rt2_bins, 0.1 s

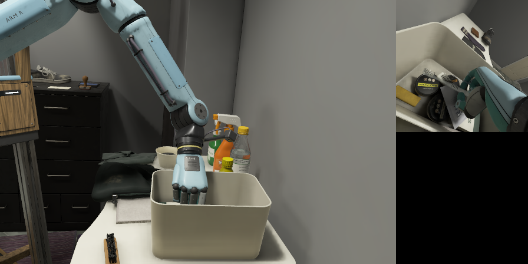R 765 268 783, 1 0 -100, 68 -73 1, 2, tips 18 34 106, 19 58 109, 6 44 63, -10 42 56, -22 41 51. Camera 1139 -286 1166, -55 79 -27, 81 59 8

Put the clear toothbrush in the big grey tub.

0 128 128 128 128 128 128 246 128 127 128 128 129 128 128 128 128 128 128 128 128 128 128
